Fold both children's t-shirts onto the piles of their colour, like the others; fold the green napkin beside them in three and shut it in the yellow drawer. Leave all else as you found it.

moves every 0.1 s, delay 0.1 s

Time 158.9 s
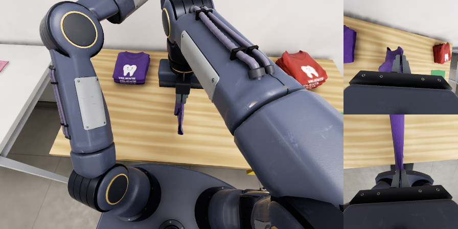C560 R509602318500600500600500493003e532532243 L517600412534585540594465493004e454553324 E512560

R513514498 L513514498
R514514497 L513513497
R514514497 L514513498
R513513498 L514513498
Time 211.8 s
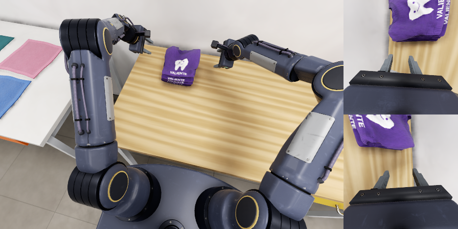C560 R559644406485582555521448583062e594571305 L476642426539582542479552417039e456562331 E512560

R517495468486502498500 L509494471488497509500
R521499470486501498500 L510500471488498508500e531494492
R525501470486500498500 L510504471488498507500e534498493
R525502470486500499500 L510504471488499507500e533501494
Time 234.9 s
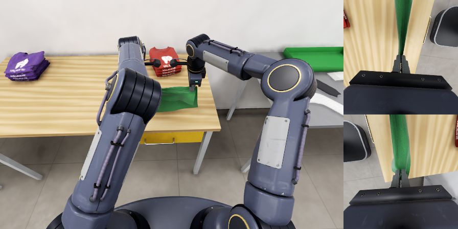C552 R524638393500599514498486599004e566565320 L466638391500599513503513401002e482563308 E498552

R501510501 L499511502501500501500
R501513503 L499513503
R501514505 L499514504501500500500
R500513506501500500500 L499513506502500500500
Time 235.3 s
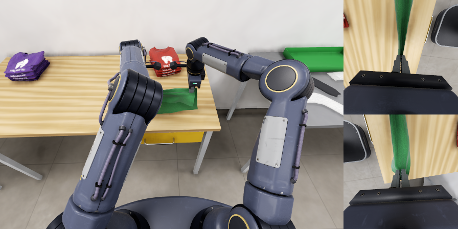C552 R524644395500599514498486599004e566568322 L466644393499599514503514401002e482565310 E498552

R500512508502500500500 L499512508
R501512509502500499500 L499512509502500501500
R501511510502500499500 L499511510503500500500
R500511510503500500500 L499510511503499500500
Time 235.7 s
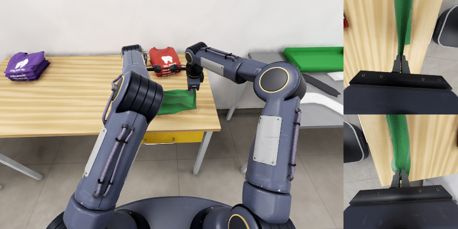C552 R524648398500599516497484599004e565571324 L466648396499599516503516401002e482569313 E498552

R500510511503500500500 L498510511503499500500
R500510511 L499511511
R500510511502500499500 L499511511502500501500
R500510511503500500500 L498510511503500501500
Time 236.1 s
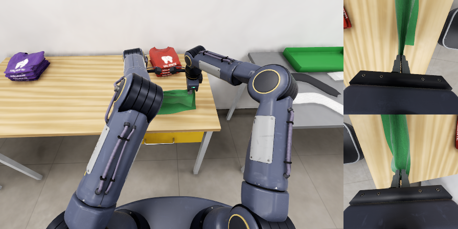C552 R524653403500598519497481598004e563575327 L466653401499598519503519402002e482574316 E498552

R500509511503500500500 L498510511503500500500
R501510511503500500500 L499510512503500500500
R500510511 L499511512
R500510512502500499500 L499510511502500500500
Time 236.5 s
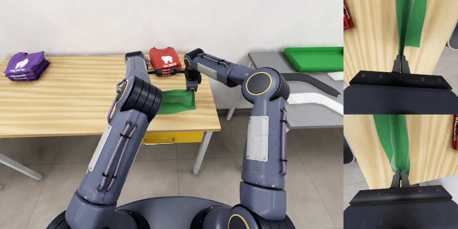C552 R524657408499597522497478597004e561579329 L465657407499597523503523403002e481578320 E498552

R500510511503500499500 L499511511503500500500
R500510511503500500495 L499510511503500500500
R500509510502500500500 L500509510502500500500
R500508508502500500500 L499508508502500500500
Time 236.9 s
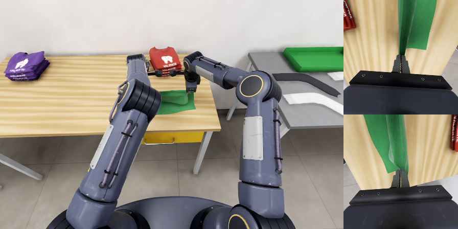C552 R524662413499597525497475597003e559584332 L465662412499597526503526403002e480583323 E498552

R499505506 L499506506
R500502504 L500503504
R499501501 L499501502501500500500
L499500499
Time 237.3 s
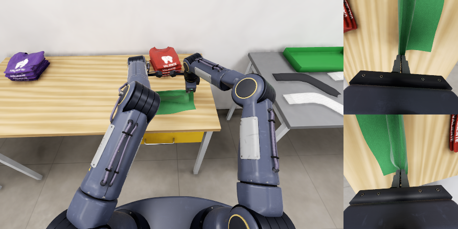C552 R524664416499596527497473596002e558586333 L465664414499596527503527404002e479585324 E498552

hold
hold
hold
hold
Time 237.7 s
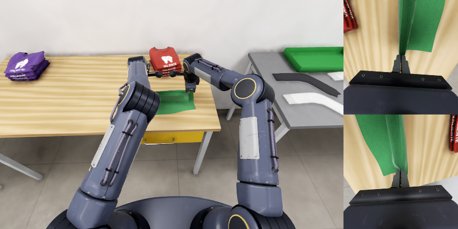C552 R524664416499596527497473596002e558586333 L465664414499596528503528404002e479585324 E498552

hold
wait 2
R501501499503500500500 L500501498502500500500
R502502498506499500500 L501502497505499501500
R502504497508499500500 L502503495508499501500
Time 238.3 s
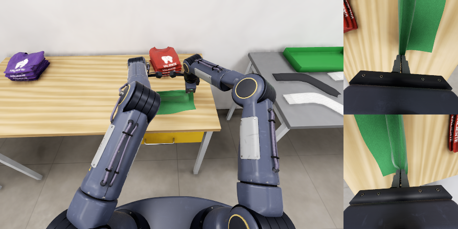C552 R524665416499595531496469595002e560585332 L465665414499595531504531405002e481584322 E498552

R502505497510499501500 L503504494510498501500
R503506497511498501500 L502506493510498501500
R503505497511498501500 L502507493510498501500
R502505497511498500500 L502506493511498501500
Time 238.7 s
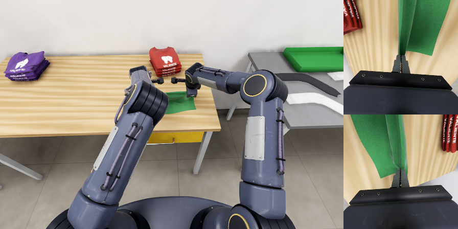C552 R525668415497588547495453588002e563579329 L466668411496589546506546411002e486579318 E498552

R502505496511498500500e500492496 L502505493511498501500
R502506496509498501500e499494497 L502506492508499501500
R502506495506498501500e496495498 L502506491506499500500
R501506495505499500500e493496499 L502506492506498500500
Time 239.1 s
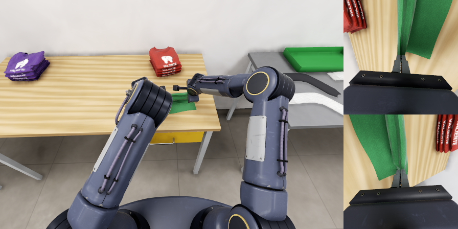C552 R526671414495583556493444583002e562575327 L467671409495583555507555417002e487575315 E498552

R502506494505499500500e491495499 L502506491505498501500
R503506495506499500500 L502506491505499501500
R502505494506498500500 L503506491505499500500
R502506494505499500500e488497499 L501507491505498500500
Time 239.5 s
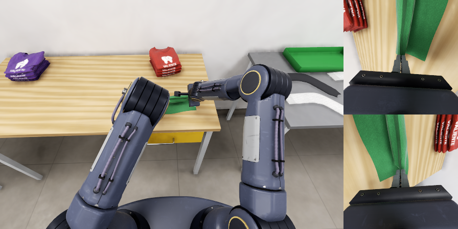C552 R527674412493578562491438578002e556572326 L469674406493579561508561422002e484573314 E498552

R502507493504499501500e496501500 L501507491505498501500
R503508492504499501500e508505502 L501506491505499501500
R502506492504499501500 L502506490504499500500
R501505493504499500500 L502505490503499500500
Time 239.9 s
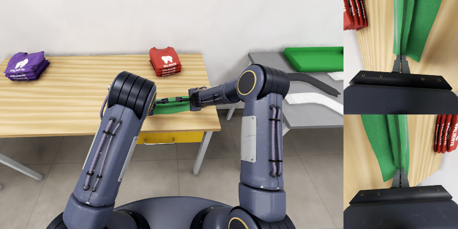C552 R528677409491574567491433573002e559573326 L470677401491574566510567426002e476570316 E498552

R502505493503499500500 L502506490502499500500
R502505492502499500500 L501506490502499500500
R502506492502499500500 L502506490502499500500
R501506492502499500500 L502506489502499501500
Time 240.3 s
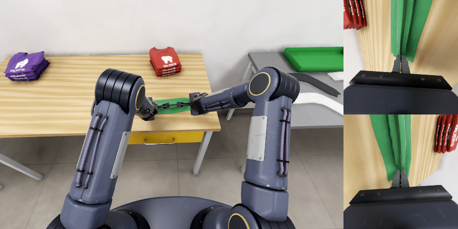C552 R529679407490572568489431572002e566577327 L470679398490573568511569428002e471569318 E498552

R502506492502499501500 L502506489
R502505492 L501505490501499500500
R501504493501499500500 L501504492
R500503494 L500503494501499500500
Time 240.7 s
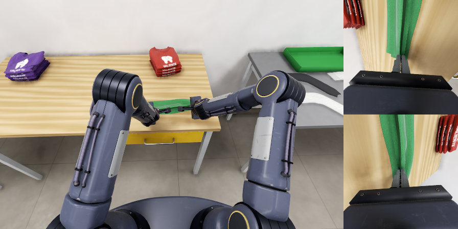C552 R529682404489571570489430570002e572580327 L471682394489571569511570429002e470570319 E498552

R501502496501500500500 L500503495
R500501498501500500500 L500501497501500500500
hold
hold
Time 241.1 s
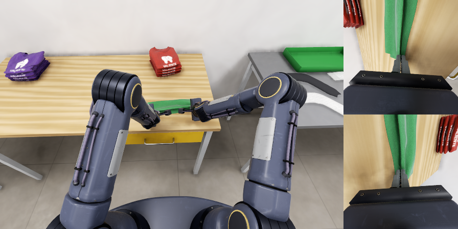C552 R529683403489570570489429569002e573581328 L471683393488571570511571430002e470570319 E498552

R500498499
hold
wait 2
R500499498 L500500498
R500500496 L500500497
